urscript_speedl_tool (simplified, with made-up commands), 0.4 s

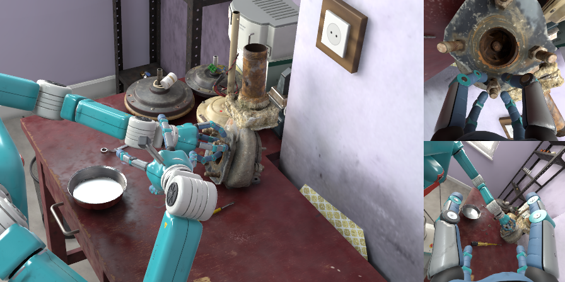R -65 850 1079, -32 29 90, 94 19 27, 126, tips 0 -73 123, 72 0 123, 0 72 123, -72 0 123. L 70 1086 1432, 92 31 26, -35 30 89, 37, tips 0 25 123, 25 0 123, 0 -25 123, -24 0 123. Camera 1227, 3 60 80, 100 -5 0

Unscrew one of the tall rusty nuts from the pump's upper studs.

right: speedl(in_tool([0.000, 0.000, 0.000, 0.00, 0.00, 0.00]), a=5)
right: rq_move(0)
right: set_thumb([0.000, 0.000, 0.000])
right: set_index([0.000, 0.000, 0.000])
right: set_middle([0.000, 0.000, 0.000])
right: set_ring([0.000, 0.000, 0.000])
left: speedl(in_tool([-0.002, 0.001, -0.001, 0.00, -0.01, 2.09]), a=5)
left: rq_move(180)
left: set_thumb([0.000, 0.000, 0.000])
left: set_index([0.000, 0.000, 0.000])
left: set_middle([0.000, 0.000, 0.000])
left: set_ring([0.000, 0.000, 0.000])
